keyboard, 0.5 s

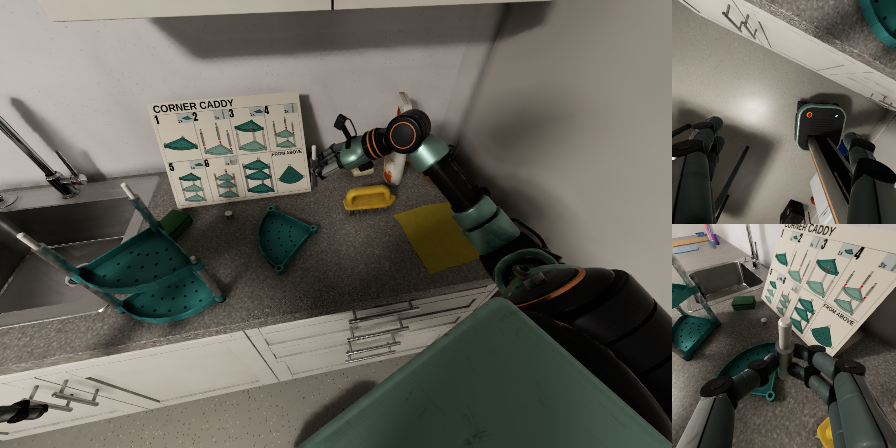R -45 389 530, -77 57 30, 36 0 93, 8, tips 0 -13 144, 12 15 146, -12 11 146. L -472 433 10, 0 100 -1, 85 1 53, 126, tips 0 75 145, 12 -74 147, -12 -74 147. Base. Head -32 48. Camera 593, 0 75 66, 100 0 0

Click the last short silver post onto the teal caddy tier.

R> a4 r3 s6 x8 L> a4 f1 s6 B -54 81 1.5
